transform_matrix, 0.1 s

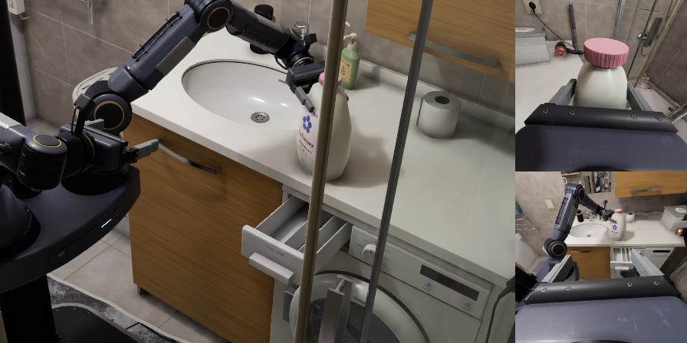R 392 -66 416, -13 94 -33, 99 14 -1, 110. L 445 585 198, 86 -43 -26, -45 -89 0, 91. Camera 1236 -885 1219, -45 66 -60, 81 59 5
right matrix: -0.038 0.991 -0.131 0.392 0.323 0.136 0.937 -0.066 0.946 -0.007 -0.325 0.416; gripper: 0.110
left matrix: 0.231 -0.448 0.864 0.445 -0.112 -0.894 -0.434 0.585 0.966 0.004 -0.257 0.198; gripper: 0.091

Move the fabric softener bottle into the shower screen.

right matrix: -0.039 0.991 -0.131 0.392 0.322 0.136 0.937 -0.066 0.946 -0.006 -0.324 0.416
left matrix: 0.229 -0.448 0.864 0.444 -0.115 -0.894 -0.433 0.579 0.967 -0.001 -0.256 0.207; gripper: 0.081
